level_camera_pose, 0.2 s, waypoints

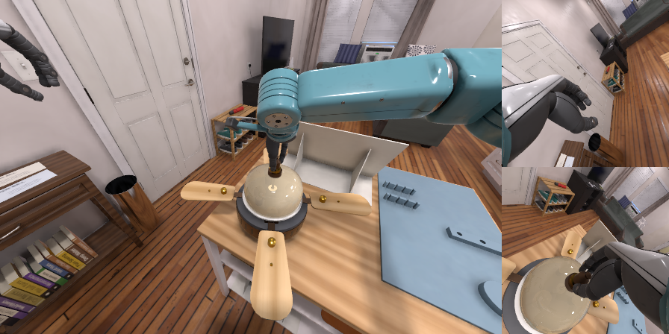R 68 279 366, 0 100 -1, 37 1 93, 25, tips 15 26 124, 22 66 126, 4 67 125. L -388 78 334, -1 94 34, 5 34 -94, 26, tips 15 -26 124, 21 -68 125, 5 -68 125. Base. Head 0 39. Camera 545, 0 63 78, 100 0 0
R517570341500600499537501593025t500500500i500500500m500500500 L403520333499594534505534406026t500500500i500500500m500500500 B500500500 E500500

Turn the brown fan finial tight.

R517570341500600499451501587027t500499500i499502500m500502500 L403520334499594534504534406026i500499500m500501500 E496505
